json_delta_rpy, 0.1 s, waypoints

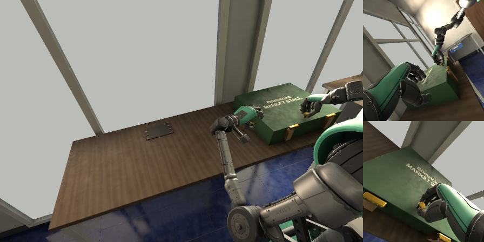R 425 -176 131, 8 0 -100, 100 0 8, 14, tips 16 34 124, 21 64 125, 4 62 125, -12 59 122, -28 61 109. L 419 136 179, 17 -65 -74, -20 72 -67, 45, tips 15 -17 125, 21 -77 126, 4 -77 125, -12 -77 122, -28 -79 109. Base. Camera -63 588 700, 75 -17 -63, -29 -95 -8

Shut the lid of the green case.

{"right": {"position": {"x": 1.7, "y": -1.1, "z": -2.1}, "rotation": {"roll": -0.2, "pitch": 0.5, "yaw": -0.1}, "grip": 0.17, "thumb": {"thumb_x": -0.1, "thumb_y": -1.7, "thumb_z": 0.2}, "index": {"index_x": 0.2, "index_y": 1.8, "index_z": 0.3}, "middle": {"middle_x": -0.1, "middle_y": 1.6, "middle_z": 0.0}, "ring": {"ring_x": 0.0, "ring_y": 1.5, "ring_z": 0.0}, "little": {"little_x": 0.0, "little_y": 1.5, "little_z": 0.0}}, "left": {"position": {"x": 1.7, "y": -0.1, "z": -0.4}, "rotation": {"roll": 0.0, "pitch": 0.1, "yaw": 0.0}, "thumb": {"thumb_x": 0.2, "thumb_y": 0.0, "thumb_z": -0.3}, "index": {"index_x": 0.0, "index_y": -0.1, "index_z": 0.0}, "middle": {"middle_x": 0.0, "middle_y": -0.1, "middle_z": 0.0}, "little": {"little_x": 0.1, "little_y": -0.2, "little_z": 0.0}}, "base": {"forward": -0.3, "left": 0.3, "turn_left": 0.0}}
